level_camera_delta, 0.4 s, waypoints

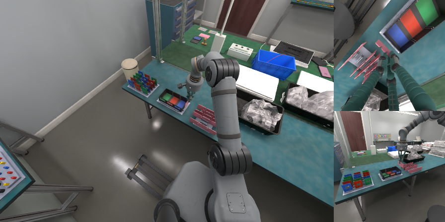R 161 702 543, 0 100 1, -83 -1 55, 7. Base. Camera 1585, 0 84 54, 100 0 0

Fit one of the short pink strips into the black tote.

R500501500500501500493 B500556500
